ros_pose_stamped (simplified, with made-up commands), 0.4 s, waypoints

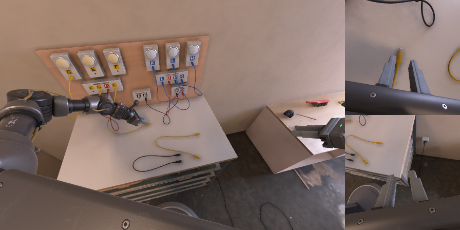R 487 -389 333, 44 48 -76, 74 -67 1, 25. L 593 311 69, 41 -39 -82, -69 -73 0, 25. Base. Head 12 50. Camera 126 16 746, 63 14 -77, 21 -98 0
right_pose: {position: {x: 0.4870, y: -0.3886, z: 0.3326}, orientation: {x: -0.856, y: -0.382, z: -0.320, w: 0.139}}
right_gripper: {position: 0.0254}
left_pose: {position: {x: 0.5926, y: 0.3107, z: 0.0688}, orientation: {x: 0.887, y: -0.352, z: 0.276, w: 0.110}}
left_gripper: {position: 0.0245}
base: {forward: 0.0000, left: 0.0000, turn_left: 0.000}
head: {pan: 0.215, tilt: 0.873}

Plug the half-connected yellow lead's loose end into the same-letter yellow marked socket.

right_pose: {position: {x: 0.4867, y: -0.3886, z: 0.3327}, orientation: {x: -0.856, y: -0.382, z: -0.320, w: 0.139}}
left_pose: {position: {x: 0.6072, y: 0.3031, z: 0.0197}, orientation: {x: 0.889, y: -0.341, z: 0.284, w: 0.110}}
base: {forward: 0.0003, left: 0.0000, turn_left: 0.000}
